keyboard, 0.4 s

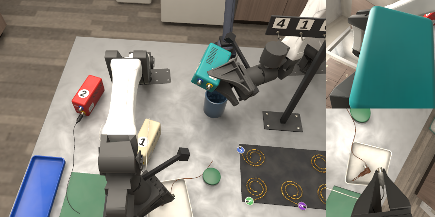R 8 754 254, 38 92 -11, 53 -31 -79, 12. L 116 647 549, -89 -10 -45, -22 95 21, 50. Camera 850, -1 82 57, 100 1 0

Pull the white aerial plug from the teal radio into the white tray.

R> d6 f14 s4 k1 x5 L> x10
